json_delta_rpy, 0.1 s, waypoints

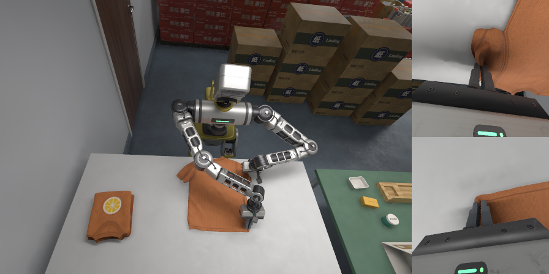R 544 141 817, 43 -4 -90, 0 -100 5, 6. L 235 177 817, -27 -7 -96, 0 -100 7, 6. Base. Camera 838 -180 1892, -62 9 -78, 2 99 10

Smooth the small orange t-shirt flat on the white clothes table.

{"right": {"position": {"x": 0.5, "y": -4.4, "z": -3.0}, "rotation": {"roll": -0.4, "pitch": 0.1, "yaw": 0.1}, "grip": 0.00}, "left": {"position": {"x": -0.1, "y": -4.1, "z": -1.0}, "rotation": {"roll": 0.3, "pitch": 0.0, "yaw": -0.1}, "grip": 0.07}, "base": {"forward": 0.2, "left": 0.0, "turn_left": 0.0}}
